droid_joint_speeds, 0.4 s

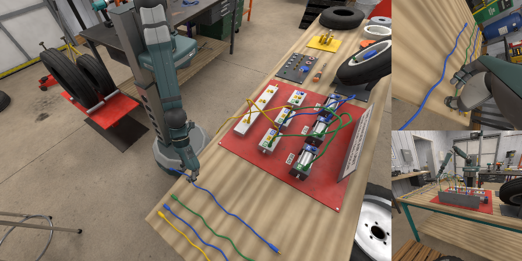R joints 39 51 94 -1 -33, 544 -401 928, -16 -29 -94, 97 -22 -10, 27, tips 15 25 124, 24 68 125, 6 68 125. Torso joints 738. Base. Camera 806 -578 1570, -45 44 -78, 77 63 -8

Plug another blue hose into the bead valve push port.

[0.01, -0.21, 0.30, 0.09, -1.14, 0.72, 0.000, 0.000, 0.000, 0.000, 0.000, 0.000, 0.000, 0.000, 0.000, 0.000, 0.000, 0.000, 0.000]
